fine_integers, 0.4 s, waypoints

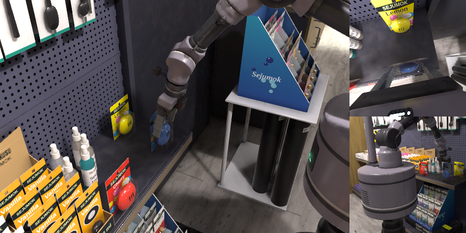R 629 74 97, 26 1 -97, 1 -100 -1, 86. Camera 192 845 749, 37 -73 -57, -89 -46 0
62890,7429,9720,-31089,-115,-4070,8616

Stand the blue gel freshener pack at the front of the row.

62673,7013,9647,-31131,-81,-4021,8038
